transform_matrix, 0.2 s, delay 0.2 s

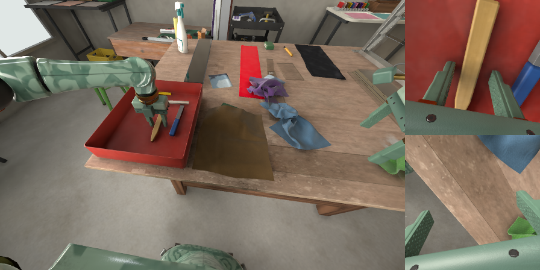R 467 -371 158, -1 0 -100, 94 -34 -1, 110. L 566 239 19, 0 0 -100, 7 -100 0, 46. Base. Head 8 52. Camera 213 10 428, 61 9 -79, 14 -99 0
right matrix: 0.344 0.939 -0.008 0.467 0.939 -0.344 -0.005 -0.371 -0.007 -0.006 -1.000 0.158; gripper: 0.110
left matrix: 0.997 0.073 0.000 0.566 0.073 -0.997 -0.001 0.239 0.000 0.001 -1.000 0.019; gripper: 0.046
base: 0.000 0.000 0.000
head: 0.139 0.906

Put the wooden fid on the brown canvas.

left matrix: 0.997 0.072 0.001 0.567 0.072 -0.997 -0.001 0.239 0.001 0.001 -1.000 0.014
